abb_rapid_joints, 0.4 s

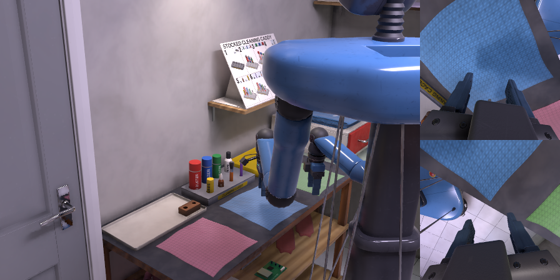R joints -29 22 84 0 -106 -62, 505 17 87, 0 0 -100, 100 1 0, 60. L joints 1 12 99 0 -111 -90, 500 222 87, 0 0 -100, -100 -1 0, 60. Torso joints 717. Base. Camera -1143 503 938, 93 -4 -36, -4 -100 0
T_ROB_R: MoveAbsJ [-28.6,21.7,84.5,0.2,-105.9,-62.0], vmax, fine, tool0;
T_ROB_R: g_MoveTo 60.0;
T_ROB_L: MoveAbsJ [1.0,11.6,99.1,0.1,-110.7,-90.2], vmax, fine, tool0;
T_ROB_L: g_MoveTo 60.1;
Set_torso [717.2];
Set_base [0.0,0.0,0.0];

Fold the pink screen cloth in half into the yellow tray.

T_ROB_R: MoveAbsJ [-28.7,21.6,84.5,0.1,-105.9,-62.0], vmax, fine, tool0;
T_ROB_L: MoveAbsJ [1.0,11.6,99.2,0.2,-110.7,-90.3], vmax, fine, tool0;
Set_base [0.0,0.0,12.2];
